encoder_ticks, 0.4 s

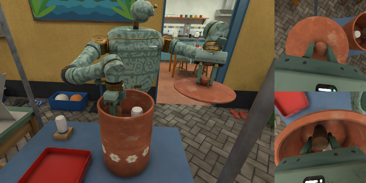R joints 71 34 -54 93 124 -143 -135, 524 -214 272, 0 0 -100, -86 51 0, 51. L joints 86 29 -50 86 109 -114 -135, 612 140 424, 38 -32 -87, -65 -76 0, 37. Torso joints 316. Base. Camera 1029 -272 628, -86 26 -44, 28 96 2
2860,2439,1439,3110,3464,420,510,51,3028,2381,1479,3030,3287,750,508,37,316,0,0,2048

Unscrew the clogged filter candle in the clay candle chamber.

2854,2435,1449,3110,3469,406,454,41,3030,2383,1480,3032,3289,749,509,27,316,0,0,2048
